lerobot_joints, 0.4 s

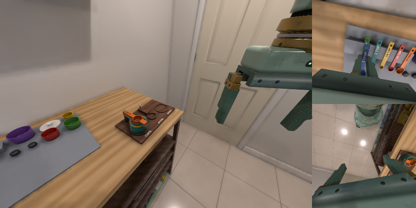R joints 145 39 -90 112 -95 127 -148, 384 -150 278, 0 0 -100, 0 100 0, 110. L joints 99 106 -77 59 -134 120 -32, 217 779 76, 1 0 -100, 83 -55 1, 14. Torso joints 220. Base. Camera 207 14 412, 82 13 -55, 15 -99 0
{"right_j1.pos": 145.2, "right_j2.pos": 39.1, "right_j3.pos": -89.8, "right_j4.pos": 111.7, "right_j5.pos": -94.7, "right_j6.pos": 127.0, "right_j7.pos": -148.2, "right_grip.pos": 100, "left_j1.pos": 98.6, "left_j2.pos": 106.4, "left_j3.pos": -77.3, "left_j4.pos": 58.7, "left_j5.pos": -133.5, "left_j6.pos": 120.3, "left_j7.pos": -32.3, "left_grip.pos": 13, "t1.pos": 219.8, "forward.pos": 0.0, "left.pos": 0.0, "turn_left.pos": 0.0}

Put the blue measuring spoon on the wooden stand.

{"right_j1.pos": 145.2, "right_j2.pos": 38.9, "right_j3.pos": -89.7, "right_j4.pos": 111.7, "right_j5.pos": -94.6, "right_j6.pos": 127.0, "right_j7.pos": -147.9, "right_grip.pos": 100, "left_j1.pos": 98.7, "left_j2.pos": 106.4, "left_j3.pos": -77.6, "left_j4.pos": 58.4, "left_j5.pos": -133.3, "left_j6.pos": 120.1, "left_j7.pos": -32.5, "left_grip.pos": 0, "t1.pos": 219.9, "forward.pos": 30.7, "left.pos": -17.5, "turn_left.pos": 0.1}
